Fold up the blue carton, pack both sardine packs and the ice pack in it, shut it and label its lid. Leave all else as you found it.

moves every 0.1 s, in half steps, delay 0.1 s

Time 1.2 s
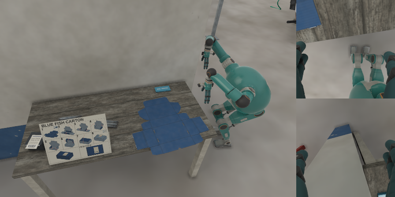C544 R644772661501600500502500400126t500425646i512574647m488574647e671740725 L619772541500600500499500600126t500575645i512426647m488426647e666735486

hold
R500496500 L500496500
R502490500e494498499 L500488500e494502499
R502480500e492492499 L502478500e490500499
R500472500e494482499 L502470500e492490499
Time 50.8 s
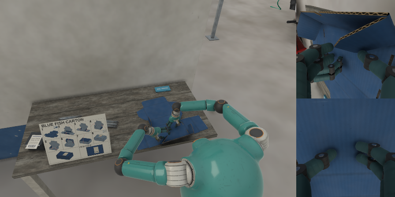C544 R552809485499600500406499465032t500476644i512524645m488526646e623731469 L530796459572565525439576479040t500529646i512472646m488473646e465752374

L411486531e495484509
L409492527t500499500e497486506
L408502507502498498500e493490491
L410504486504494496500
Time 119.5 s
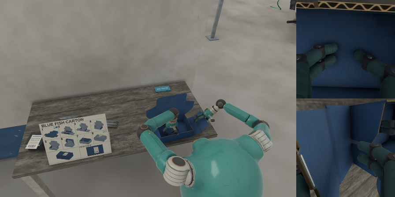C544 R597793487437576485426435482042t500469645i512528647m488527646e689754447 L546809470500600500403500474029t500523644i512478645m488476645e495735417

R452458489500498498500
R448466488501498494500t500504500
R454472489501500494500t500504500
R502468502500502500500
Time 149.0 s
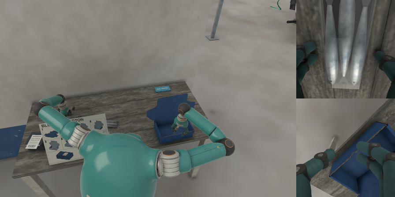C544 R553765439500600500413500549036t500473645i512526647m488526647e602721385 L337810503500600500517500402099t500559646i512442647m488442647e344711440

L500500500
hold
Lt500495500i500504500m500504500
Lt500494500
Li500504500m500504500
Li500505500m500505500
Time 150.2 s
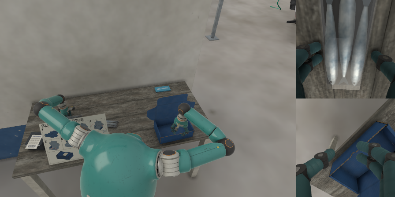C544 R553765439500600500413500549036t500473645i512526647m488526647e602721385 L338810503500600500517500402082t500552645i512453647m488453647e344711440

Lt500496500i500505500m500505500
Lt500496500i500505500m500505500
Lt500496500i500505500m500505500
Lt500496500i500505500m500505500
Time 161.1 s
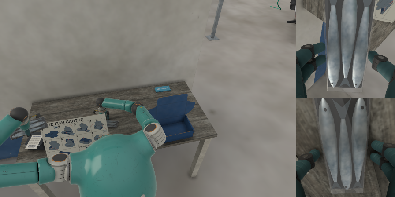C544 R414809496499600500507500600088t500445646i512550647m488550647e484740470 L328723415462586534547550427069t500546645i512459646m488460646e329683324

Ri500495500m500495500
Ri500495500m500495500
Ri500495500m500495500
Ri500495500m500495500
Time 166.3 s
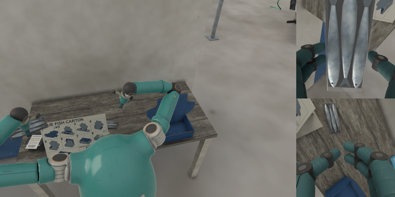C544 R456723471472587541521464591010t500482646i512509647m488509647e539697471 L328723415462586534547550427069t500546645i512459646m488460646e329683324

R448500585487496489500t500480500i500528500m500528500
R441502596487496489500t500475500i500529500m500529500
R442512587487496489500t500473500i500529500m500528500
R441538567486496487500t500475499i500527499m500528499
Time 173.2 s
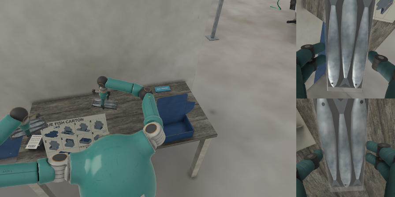C544 R422753501488598517509484598069t500454645i512541646m488541646e502711479 L328723415462586534547550427069t500546645i512459646m488460646e329683324

R567440440514502513500
R569446436513502511500
R567446436513504511500
R567446436511504511500
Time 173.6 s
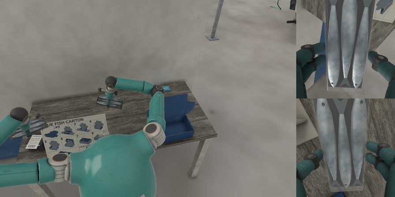C544 R438739487479593530514473595069t500454645i512541646m488541646e521706478 L328723415462586534547550427069t500546645i512459646m488460646e329683324

R567446436511502509500
R567446436513502509500
R567446436513504511500
R563450440511504509500e565460470
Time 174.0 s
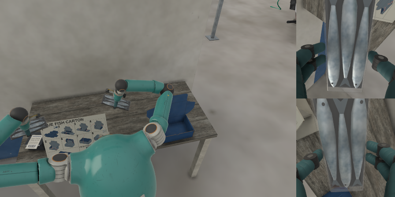C544 R453727473473588540519464591069t500454645i512541646m488541646e535699473 L328723415462586534547550427069t500546645i512459646m488460646e329683324

R538470463505502505500
R513488486500500502500
hold
hold
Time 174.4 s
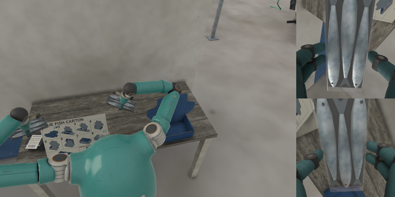C544 R458723468471586542520462590069t500454645i512541646m488541646e540696470 L328723415462586534547550427069t500546645i512459646m488460646e329683324

hold
hold
hold
R500498500
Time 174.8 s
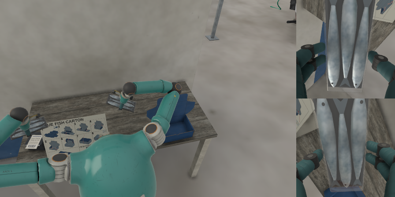C544 R458723468471586542520462590069t500454645i512541646m488541646e540695470 L328723415462586534547550427069t500546645i512459646m488460646e329683324

hold
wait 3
B499497500
B497494499
B496491499
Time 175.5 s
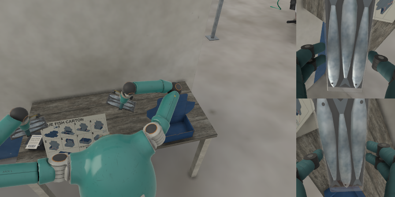C544 R458723468471586542520462590069t500454645i512541646m488541646e542695470 L328723415462586534547550427069t500546645i512459646m488460646e330683324

B495488499
B494486499
B493483499
B491480499
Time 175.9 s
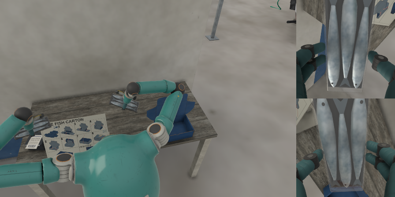C544 R465723468471586542520462590069t500454645i512541646m488541646e549695470 L334723415462586534547550427069t500546645i512459646m488460646e337683324

B490478499
B489475498
B489473498
B488471498
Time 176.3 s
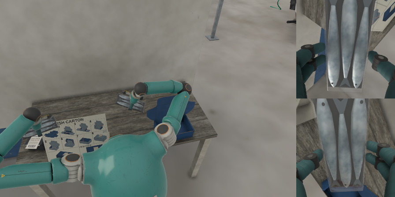C544 R476723468472586542521462590069t500454645i512541646m488541646e561695469 L346723416462586534547550427069t500546645i512459646m488460646e348683325

B487469498
B486467498
R500498498 B485465498
B484464498
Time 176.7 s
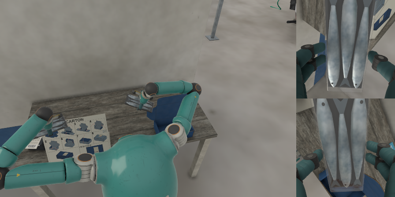C544 R492723468472586542521462590069t500454645i512541646m488541646e577695469 L361723416462586534546550427069t500546645i512459646m488460646e363683325

B484464497
B483462497
B483462497
B483461498
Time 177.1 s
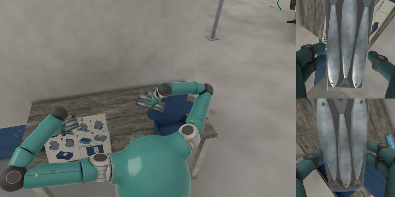C544 R510723467472586543522462590069t500454645i512541646m488541646e595695467 L379723417463586535546550426069t500546645i512459646m488460646e381683326

B483461498
B483461497
B483461497
B483461497
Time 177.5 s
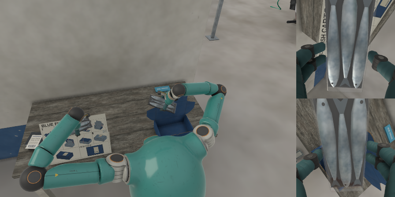C544 R530723466472586543523462590069t500454645i512541646m488541646e615695466 L399723417463586535545550426069t500546645i512459646m488460646e399683326

B484461498
B484462498
B484464497
B485465497
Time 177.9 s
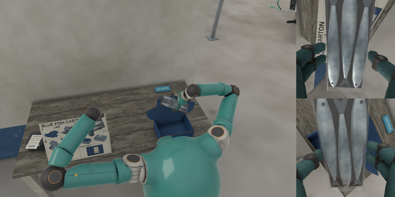C544 R549723466473586543523463590069t500454645i512541646m488541646e634695464 L417723417463586535545550425069t500546645i512459646m488460646e417683326

B485466498
B486468498
B487470498
B488472498
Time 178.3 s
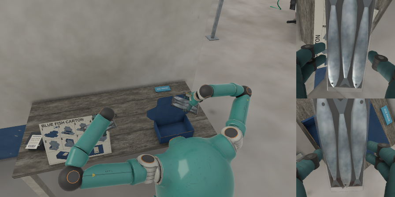C544 R566723465473586543524463589069t500454645i512541646m488541646e650695463 L434723417463586535544550425069t500546645i512459646m488460646e432683326

B489474498
B490477498
B491479499
B492481499
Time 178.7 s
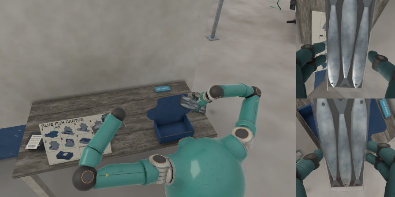C544 R578723464473586543525463589069t500454645i512541646m488541646e662695462 L446723417463586536544550425069t500546645i512459646m488460646e444683326

B493484499
B494487499
B495490499
B497493500
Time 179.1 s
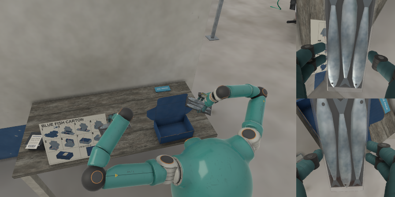C544 R586723463473586544525463589069t500454645i512541646m488541646e669695461 L453723417464586536543550425069t500546645i512459646m488460646e450683326

B498495500
hold
hold
hold
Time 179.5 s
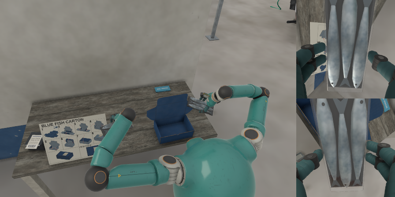C544 R588723463473586544525463589069t500454645i512541646m488541646e670695461 L455723417464586536543550425069t500546645i512459646m488460646e451683326

hold
hold
hold
R477536511493492493500
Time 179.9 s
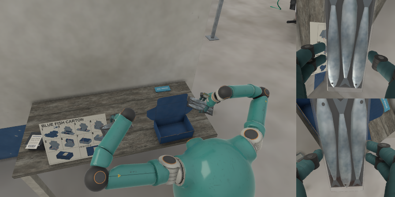C544 R588723463473586544525462589069t500454645i512541646m488541646e670695461 L455723417464586536543550425069t500546645i512459646m488460646e451683326

R450574522486482486500
R439590527482478482500
R441588525482480482500
R444586523484480482500
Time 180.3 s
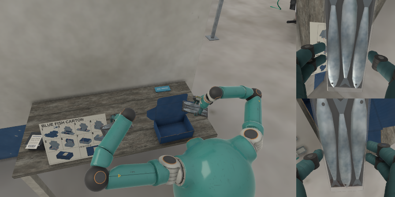C544 R576741468479594529508472596069t500454645i512541646m488541646e658706468 L455723417464586536543550425069t500546645i512459646m488460646e451683326

R444586523484478484500
R442588523484478484500
R443588525484480484500
R443586525484480484500
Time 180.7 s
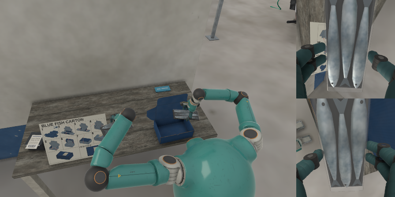C544 R565758472487598515491484598069t500454645i512541646m488541646e643716471 L455723417464586536543550425069t500546645i512459646m488460646e451683326

R444586523484480484500
R450588520484482486500
R458584517486484487500
R475552509
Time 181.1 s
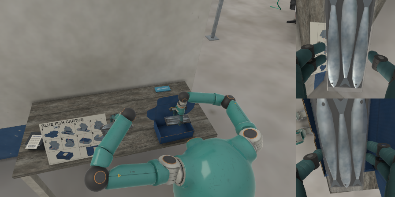C544 R554777477498600501476498597069t500454645i512541646m488541646e627725470 L455723417464586536543550425069t500546645i512459646m488460646e451683326

R492516503500498498500
hold
hold
R496520496
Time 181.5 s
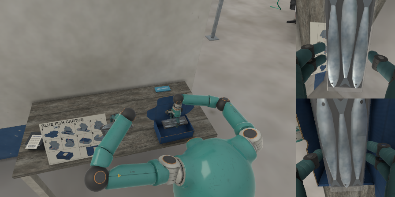C544 R552782478500600500474500596069t500454645i512541646m488541646e625726470 L455723417464586536543550425069t500546645i512459646m488460646e451683326

R491542493
R495554493e495522495
R500550498
R502550500
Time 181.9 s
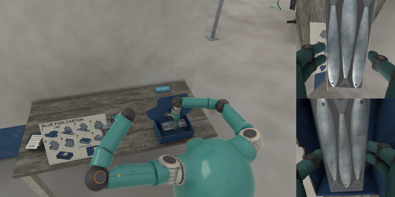C544 R551791477500600500474500596069t500454645i512541646m488541646e624731468 L455723417464586536543550425069t500546645i512459646m488460646e451683326

R500552500
R500552500
R500550500
R500536500
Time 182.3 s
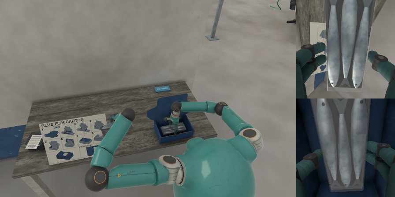C544 R551802477500600500474500597069t500454645i512541646m488541646e624737467 L455723417464586536543550425069t500546645i512459646m488460646e451683326

R500522498
R500516500
R500514500
R500508500
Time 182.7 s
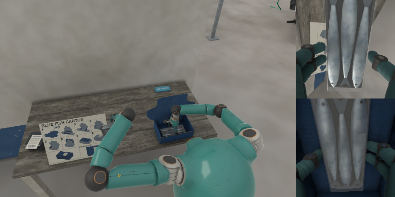C544 R551808477500600500474500597069t500454645i512541646m488541646e623739466 L455723417464586536543550425069t500546645i512459646m488460646e451683326

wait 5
R500502500
hold
hold
Rt500509500i500493500m500493500
Rt500503500i500498500m500498500
Rt500499500i500501500m500501500
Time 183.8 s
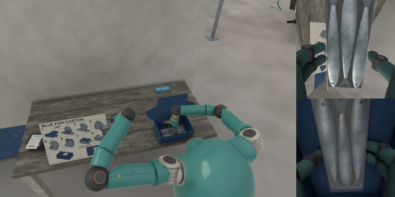C544 R550808477500600500474500597072t500452645i512542646m488542646e623740466 L455723417464586536543550425069t500546645i512459646m488460646e451683326

Rt500498500i500502500m500502500
Rt500497500i500504500m500504500
Rt500496500i500505500m500505500
Rt500493500i500511500m500511500
R500502502t500496500i500512500m500512500
Ri500511500m500511500
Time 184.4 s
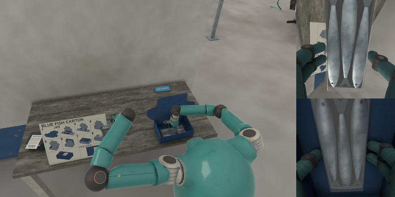C544 R551808477500600500474500597083t500447646i512547646m488548647e623740466 L455723417464586536543550425069t500546645i512459646m488460646e451683326

Rt500501500i500508500m500508500
R500500500
R502488500m500502500
R500468502t500501500m500502500 L506502503
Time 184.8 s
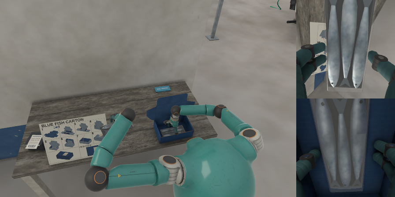C544 R551808477500600500474500597092t500448646i512557646m488557647e623739466 L455723417464586536543550425069t500546645i512459646m488460646e451683326

R498432502t500505500i500495500m500496500 L535518522496504496500
R500406496t500509500i500491501m500492501e506448515 L565538541491506493500
R503398490t500499500i500495500m500495500e508444517 L579548551489506491500
R510402481500502500500t500498500m500499500e514450513 L583548553489506491500
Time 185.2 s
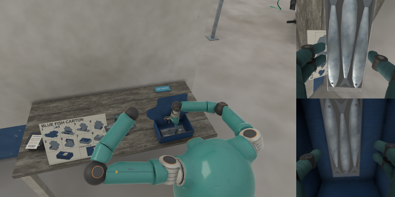C544 R551792476500600500474500597082t500453646i512552647m488553647e625730469 L465728423468589533543545421069t500546645i512459646m488460646e445691344

R533420470498504500500t500502500i500497500m500497500 L582546551489508491500
R559442467500508500500t500498500i500499500m500499500 L582544551491508493500
R586476478500512500500t500497500i500501500m500499500 L582548551491508493500
R600494494498514500500m500501500 L582548551489508491500
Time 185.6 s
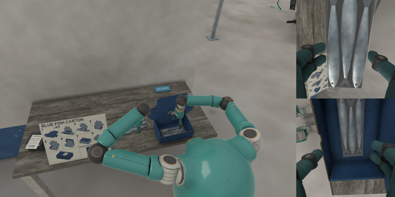C544 R560777470500600501478499598082t500451646i512550647m488551647e637724470 L482739434474593527540536416069t500546645i512459646m488460646e445701370

R607502504498516500500 L583546553489508491500e532528601
R605504504498516498500 L580546551491506491500e537508588
R607504502500516498500 L580546551491508491500e542510586
R607506504500516500500 L580548549489508491500e546526583
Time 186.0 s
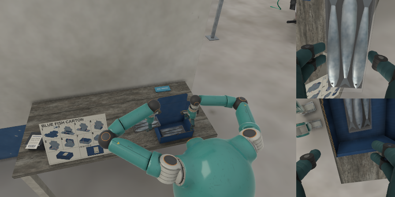C544 R586778470500600500491500600086t500448646i512551647m488551647e660724467 L503751446482596520537525411069t500546645i512459646m488460646e453706391

R607502506500516500500 L582544551491508491500e554530580
R599504502498514500500 L580546551491508493500
R560504499498508500500 L580548551491508493500
R520500502 L579546551491506491500
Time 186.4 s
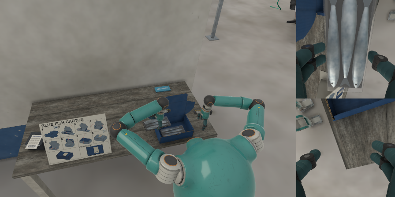C544 R605778471499600500501500600086t500448646i512551647m488551647e679719458 L518760456488598514533517407069t500546645i512459646m488460646e465713408

R500500502500500498500 L579546551491506491500
L579546551491508491500
L580546551491508491500
L580548549491508491500
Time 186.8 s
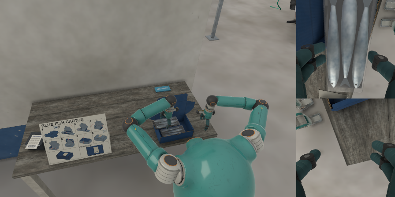C544 R606778471500600500501500600086t500448646i512551647m488551647e679719458 L536770467495600506530508405069t500546645i512459646m488460646e481720420

L574554546491508493500
L561556539493506495500
L535536522
L511512507
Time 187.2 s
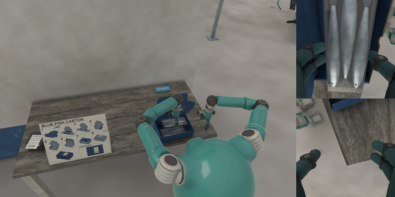C544 R606778471500600500501500600086t500448646i512551647m488551647e679719458 L551782476499600500525500403069t500546645i512459646m488460646e496725426

L498498500502500498500
L498498500
L500500500
L500504500
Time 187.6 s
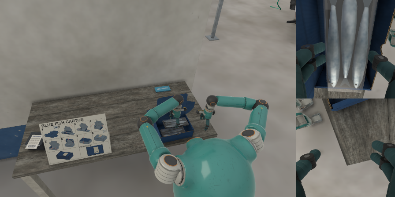C544 R606778471500600500501500600086t500448646i512551647m488551647e679719458 L551782476500600500525500403069t500546645i512459646m488460646e495726426

L500522500
L500544500500502500500e506516497
L500556500e506520497
L500556500
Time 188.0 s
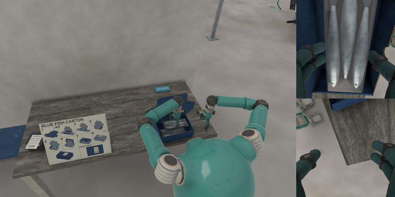C544 R606778471500600500501500600086t500448646i512551647m488551647e679719458 L551789476500600500524500403069t500546645i512459646m488460646e496729425

L500558498
L500552500
L500538500
L498524500
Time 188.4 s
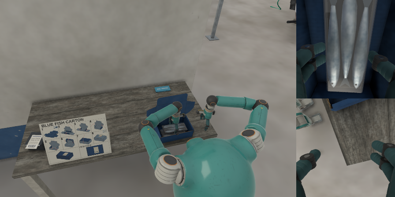C544 R606778471500600500501500600086t500448646i512551647m488551647e679719458 L552801476500600500524500403069t500546645i512459646m488460646e497735424

L500516500
L502514500
L500510500
hold
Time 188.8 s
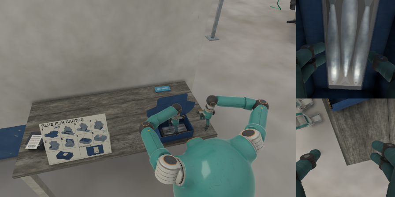C544 R606778471500600500501500600086t500448646i512551647m488551647e679719458 L552804476500600500524500403069t500546645i512460646m488460646e498736424

hold
L500504500498500502500t500494500i500505500m500505500
Lt500500501i500500501m500500501
Lt500501500i500498500m500498500
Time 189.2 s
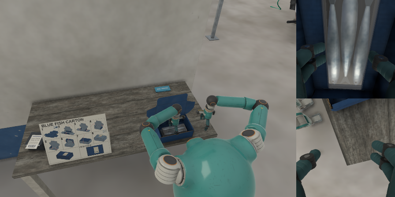C544 R606778471500600500501500600086t500448646i512551647m488551647e679719458 L552804476500600500524500403070t500547645i512459646m488459647e498736424

Lt500502500i500497500m500497500
Lt500503500i500496500m500496500
R500498500 Lt500508500i500491500m500491500
Lt500506500
